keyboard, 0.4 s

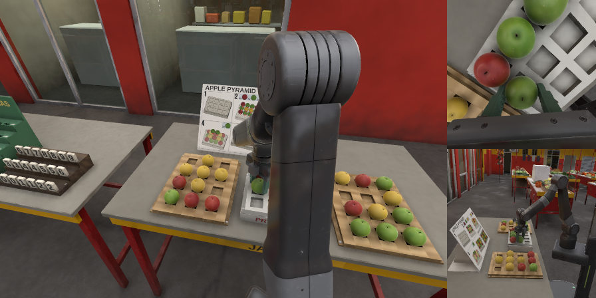R 129 562 546, 1 100 0, 55 0 -84, 55. Base. Camera 626, 0 59 81, 100 0 0

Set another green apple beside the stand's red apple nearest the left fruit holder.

> f5 z12
